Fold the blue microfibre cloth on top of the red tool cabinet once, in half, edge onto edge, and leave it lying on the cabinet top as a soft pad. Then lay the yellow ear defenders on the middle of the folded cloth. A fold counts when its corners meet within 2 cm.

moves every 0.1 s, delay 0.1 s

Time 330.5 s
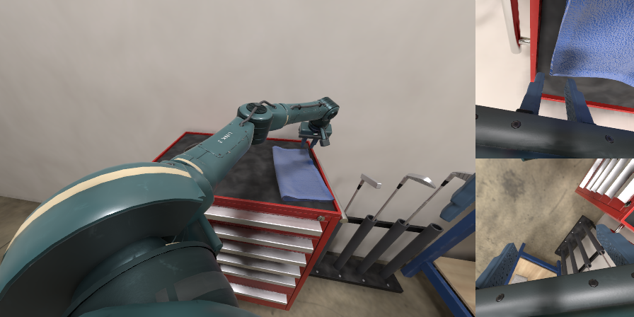C533 R581550273500600500443500582110e601507201 L576588410509589544402500519029e509537345

L499504501
L499504501
L500505501
L500506501
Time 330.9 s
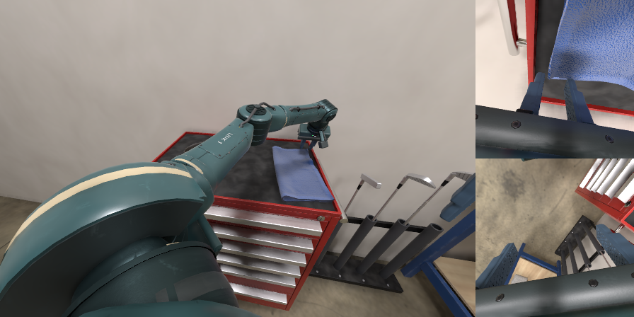C533 R581550273500600500443500582110e601507201 L576590410509589544402500519029e509538345

L500506500
L500506500
L500506500
L500506500
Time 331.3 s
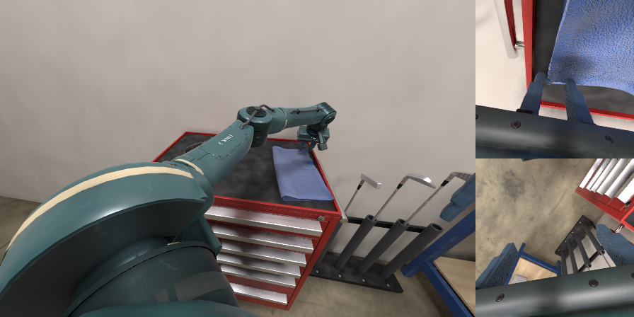C533 R581550273500600500443500582110e601507201 L576592410509589544402500519029e509540345

L500500500
hold
hold
hold
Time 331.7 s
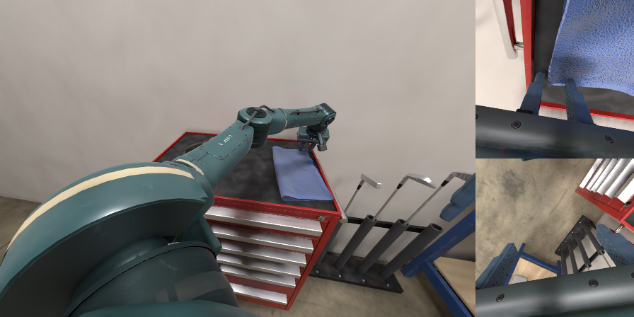C533 R581550273500600500443500582110e601507201 L576592410508589544402500519029e509540345

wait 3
L500501500500500500491
L499501500
L497501500500500500481
L496500501
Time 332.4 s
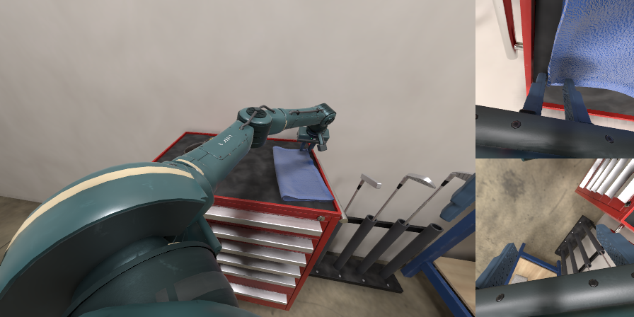C533 R581550273500600500443500582110e601507201 L576592410508589545402500519016e508539345

L496501501500500500494
L497501501500500500495
L497501501
hold
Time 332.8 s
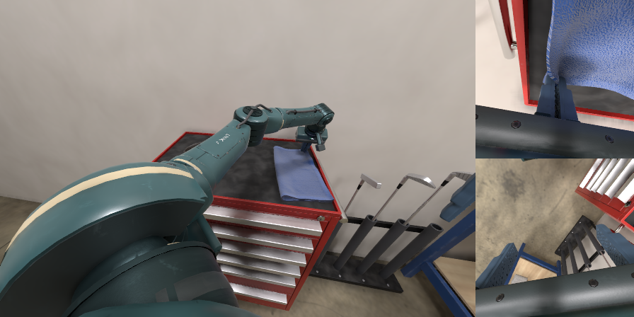C533 R581550273500600500443500582110e601507201 L574592410509589545402500519003e506539346

hold
hold
L500498501504502505500
L500496502507504510500
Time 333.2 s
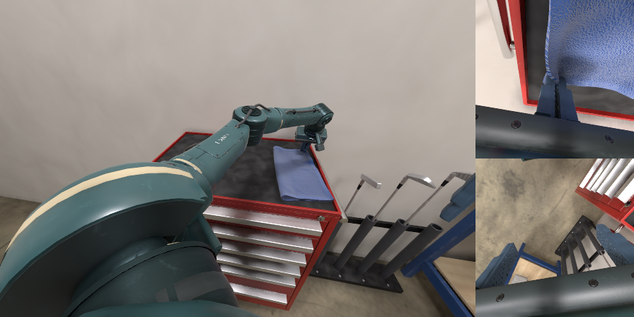C533 R581550273500600500443500582110e601507201 L574592411507588546402497520003e507539346

L501495502509505513500
L501494501509505513500
L502494502509506512500
L502495503509505512500
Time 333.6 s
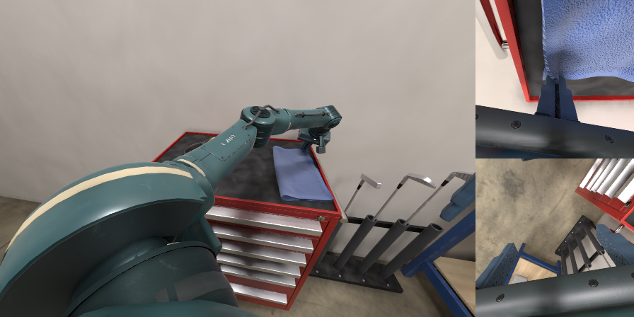C533 R581550273500600500443500582110e601507201 L574589411495582557406477526003e513539343

L502498503509505513500
L503499503508505513500
L502499504508505512500
L502499503508505511517
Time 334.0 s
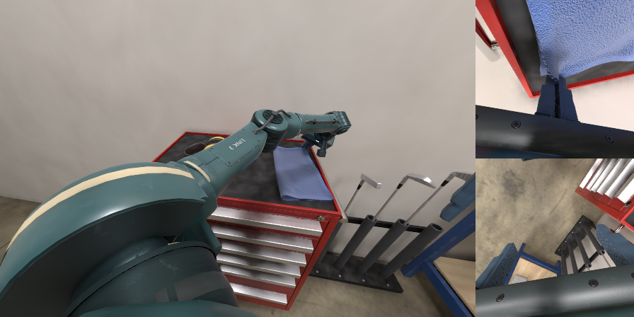C533 R581550273500600500443500582110e601507201 L575589413485573567414457528003e519541338

L501499502506503508500
L501500501
hold
L501500500500501499500
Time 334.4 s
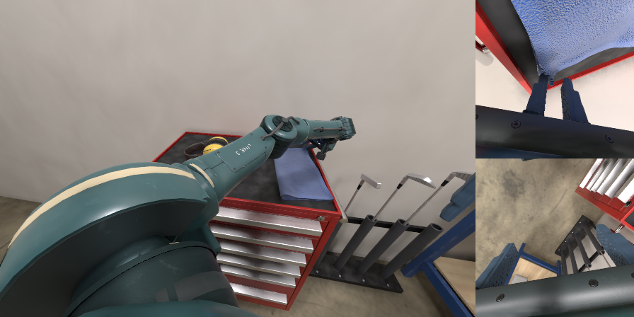C533 R581550273500600500443500582110e601507201 L575589413482568571418449528020e521542336

L507498501500505499500
L512494502500508500500
L512485502500508500500
L508476501500506500500
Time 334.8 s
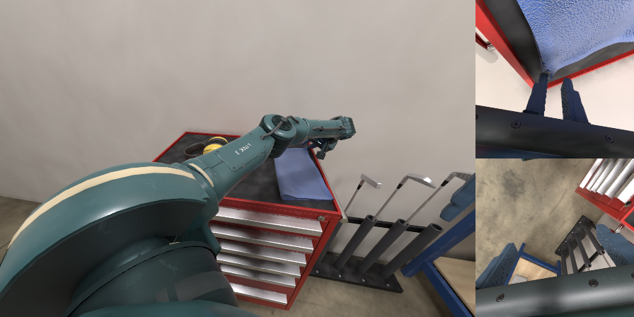C533 R581550273500600500443500582110e601507201 L579586414489568572421450535020e521541336

L502471500500504500500
L497473497499501499508e492479505
L493479495495497495500
L491486492492494491512
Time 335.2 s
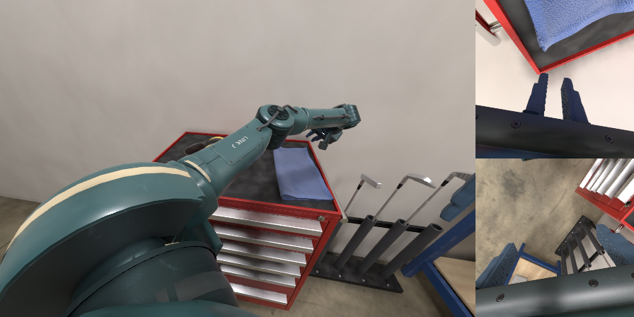C533 R581550273500600500443500582110e601507201 L579575413492570571420453538028e517533338

L489490490490492489500
L488492489490492488508
L488492489490492488500
L488492489490492488507
